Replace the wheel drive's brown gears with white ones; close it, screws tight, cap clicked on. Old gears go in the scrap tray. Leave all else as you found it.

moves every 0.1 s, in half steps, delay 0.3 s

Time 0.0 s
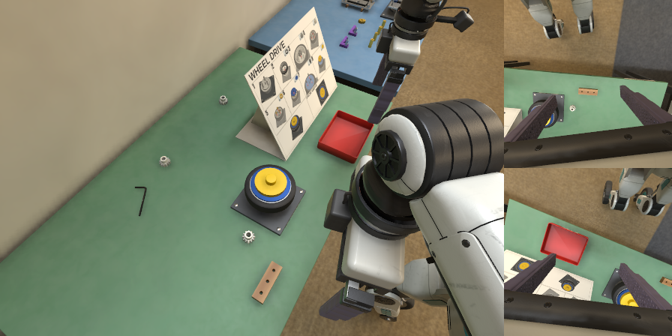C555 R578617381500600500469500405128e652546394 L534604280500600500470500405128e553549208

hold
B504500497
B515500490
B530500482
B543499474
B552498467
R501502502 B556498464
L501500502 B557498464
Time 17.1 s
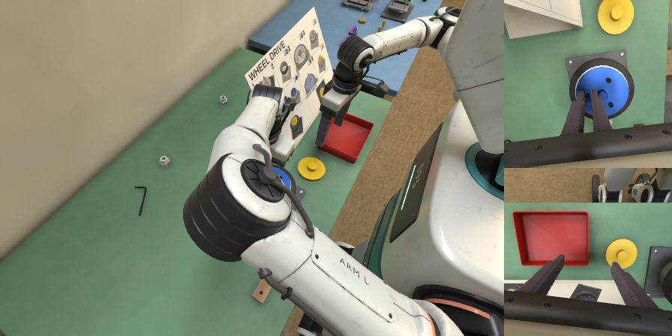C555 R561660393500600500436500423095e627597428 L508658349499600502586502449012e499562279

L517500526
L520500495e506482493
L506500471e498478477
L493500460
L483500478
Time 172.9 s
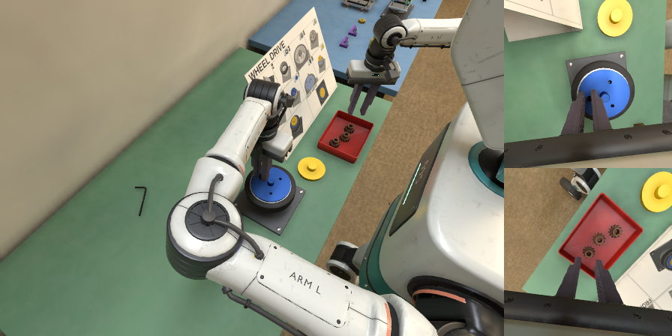C555 R586660416500600500400500503028e660596418 L508657351502600500585498447013e487581279

L530498525
L511500526
L485500516
L471500494
L468500474
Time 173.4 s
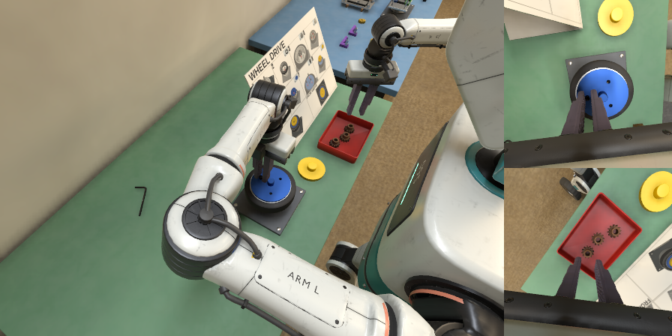C555 R585660416500600500400500503028e660596418 L510657353500600500585500448011e489579282

L487500473
L513500483
L529500506
L532500526
L511500526
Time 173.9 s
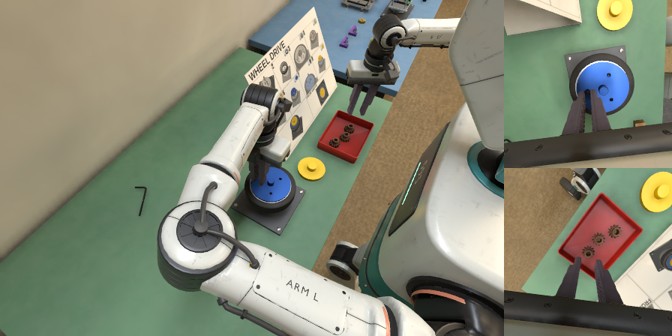C555 R585660416500600500400500503028e660596418 L508657349500600500586501448013e487580277

L485500514
L471500494
L469500477
L487500473
L511500482
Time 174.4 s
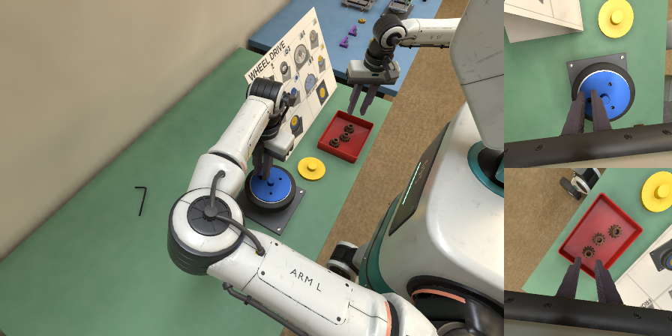C555 R586660416500600500400500503028e660596418 L509657353501600500585499447013e488581281

L529500506
L530500525
L511500526
L485500514
L471500494
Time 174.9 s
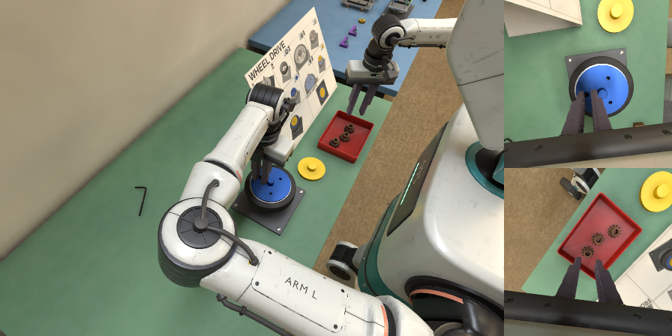C555 R585660416500600500400500503028e660596418 L510657352498600500586502448013e488580281

L468500474
L487500473e491490474
L513500483e499484489
L529500506
L532500526
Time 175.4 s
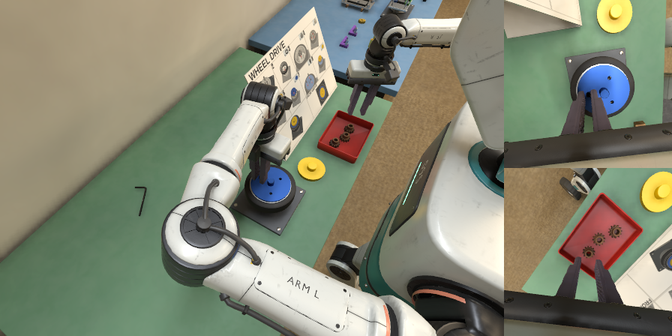C555 R585660416500600500400500503028e660596418 L508657349501600500585499448011e487580278

L511500526
L485500514
L471500492
L468500474
L487500473
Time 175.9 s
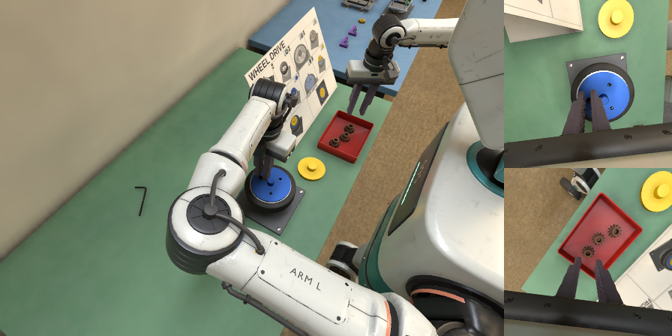C555 R585660416500600500400500503028e660596418 L510657354500600500585500447013e489580282

L513498483
L529500506
L532500526
L513500527
L485500514
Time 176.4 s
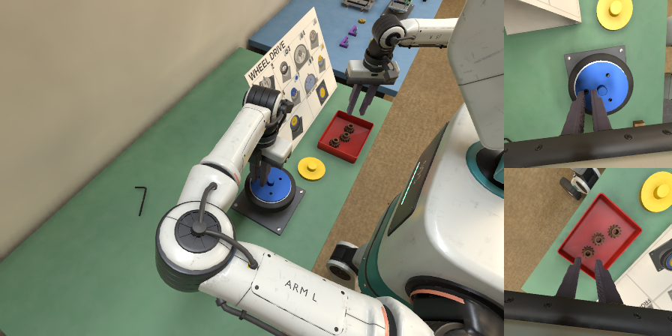C555 R585660416500600500400500503028e660596418 L509658350499600500586501449013e487579279

L471500494
L467500476
L479500479
L496500491
L502498499
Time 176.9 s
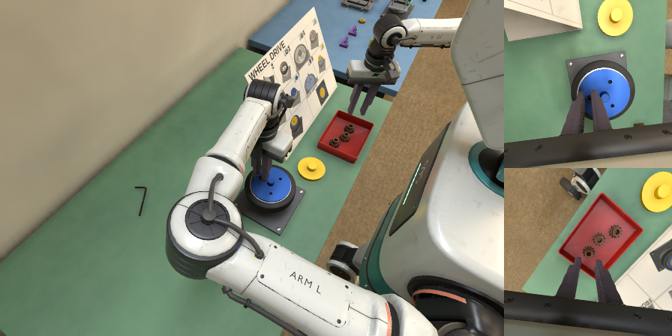C555 R586660416500600500400500503028e660596418 L508657351501600500585499447013e487581279

hold
hold
hold
L500482500
L502466494500498500511
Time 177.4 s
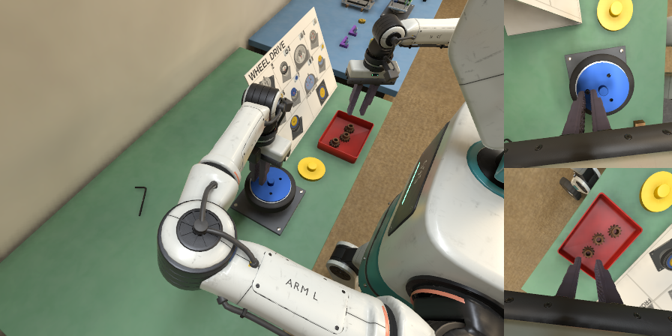C555 R585660416500600500400500503028e660596418 L508657350500600500585500448011e487580278

L503466468500492500500
L504476435500484500500
L507486410500478500500e484478420
L509494398500476500500
L510502395498476499500
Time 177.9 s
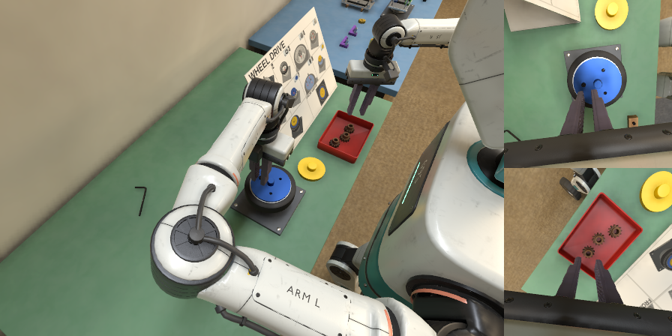C555 R585660416500600500400500503028e660596418 L508651342500600500588500453022e485576271

L510512395499474498500
L509530398499474498500
L508546402498476499500
L508554407496476499500
L509556413498476499500e508528423
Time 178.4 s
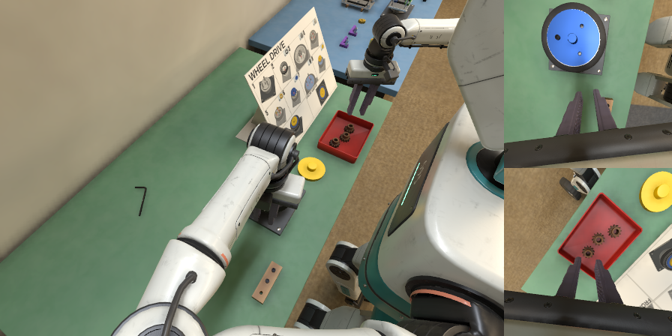C555 R585660416500600500400500503028e660597418 L511653314500600501597501476022e482576244

L507554425498478499500e510526430
L505548441498484499500
L503528468498492499500
hold
L500500500
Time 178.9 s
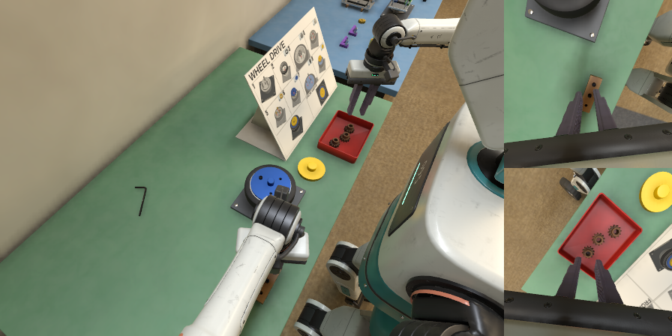C555 R585660416500600500400500503028e660597418 L513668292500600500600500496022e484584224

hold
L500504500500500500496
L498518499
L498534499
L498534499
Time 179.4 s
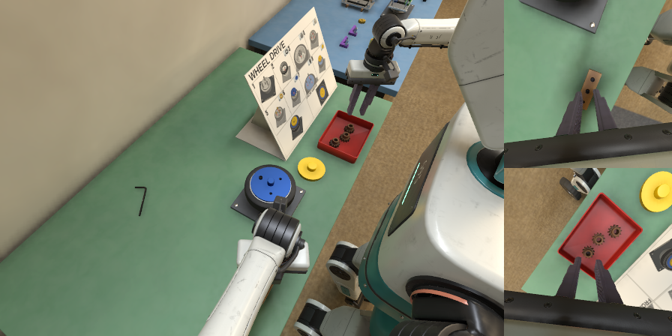C555 R585660416500600500400500503028e660597418 L513669291500600500600500497022e485585223

L500524500
L500512500
hold
hold
L500500500500500500482
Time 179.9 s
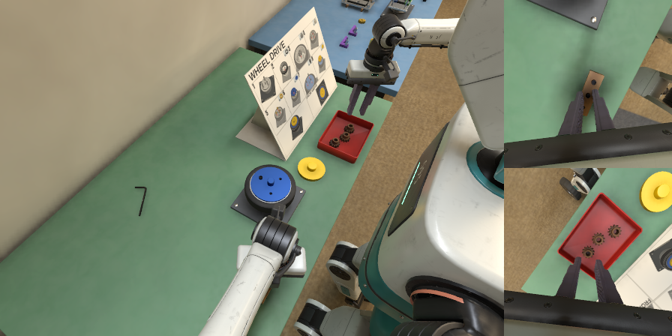C555 R585660416500600500400500503028e660597418 L513676290500600500600500497018e484588224

hold
hold
hold
hold
hold
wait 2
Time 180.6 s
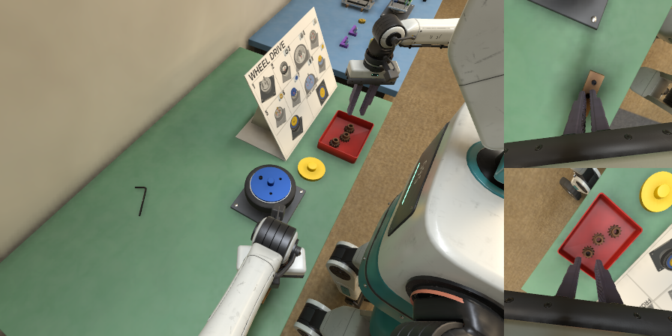C555 R585660416500600500400500503028e660597418 L512676290500600500600500497009e484588224

L500484500
L499466502500498500500
L501450511500494500500
L502440523500486500500e500462521
L503436547500472500500
L503438570500460500500
L504444580498456499500
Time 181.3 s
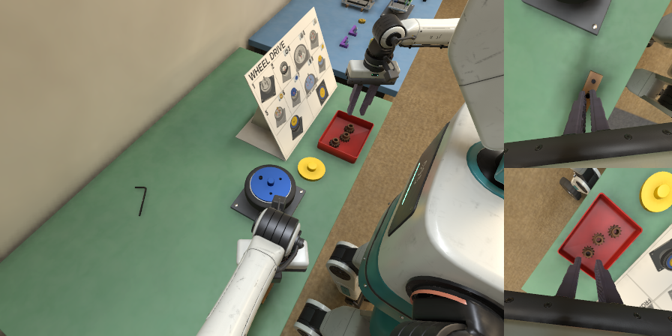C555 R585660416500600500400500503028e660596418 L513666293500600500600500503009e484583225

L505448585500456500500
L505456589502456501500
L505464591502454501500e510468586
L504478595502454501500e514474587
L506492595502456499500e517486586
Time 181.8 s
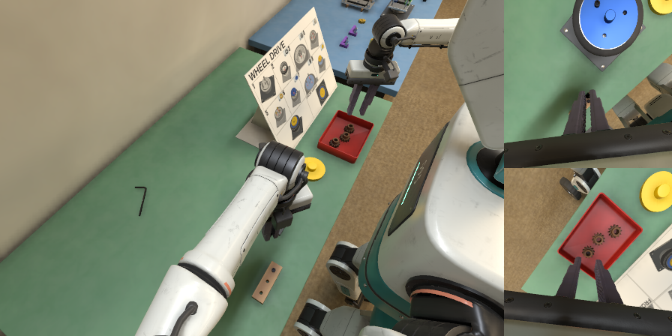C555 R585660416500600500400500503028e660596418 L514650315500600499590501543009e483572248

L505506583502462499500
L502514565502470501500
L500512535502484501500
hold
hold
